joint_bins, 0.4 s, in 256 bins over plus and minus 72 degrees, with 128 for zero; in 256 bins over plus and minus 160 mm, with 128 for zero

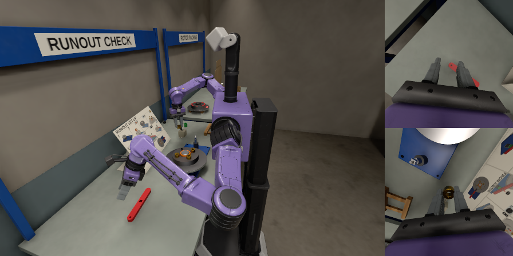R joints 123 62 66 131 73 102 -87, 374 -199 1027, 0 -1 -100, 86 52 -1, 26. L joints 149 104 42 131 30 105 19, 448 423 1037, 46 19 -87, 38 -93 0, 40. Torso joints 771. Base. Camera 77 903 1551, 16 -89 -43, -99 -16 -4

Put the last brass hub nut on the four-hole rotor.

120 106 136 129 133 118 126 47 128 128 128 128 128 128 128 109 128 128 128 128
